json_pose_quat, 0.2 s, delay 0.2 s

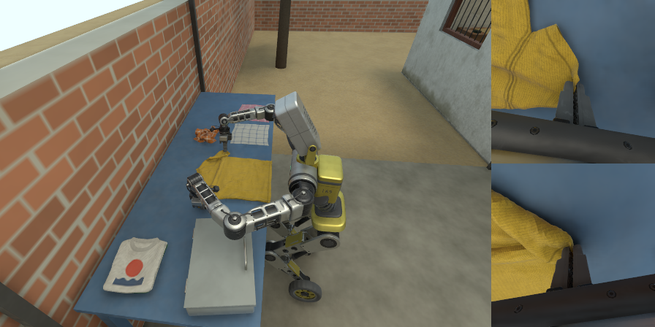R 536 -288 31, -2 14 -99, 12 -98 -14, 3. L 520 189 29, 2 -13 -99, -12 98 -13, 3. Base. Camera 118 949 1013, 17 -74 -65, -98 -21 -1
{"right": {"position": [0.536, -0.288, 0.031], "rotation": [0.069, -0.996, -0.062, 0.004], "gripper": 0.003}, "left": {"position": [0.520, 0.189, 0.029], "rotation": [0.005, -0.058, 0.996, -0.067], "gripper": 0.003}, "base": [0.000, 0.000, 0.000]}

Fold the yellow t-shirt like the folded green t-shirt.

{"right": {"gripper": 0.001}, "left": {"gripper": 0.000}, "base": [0.055, 0.001, 0.018]}
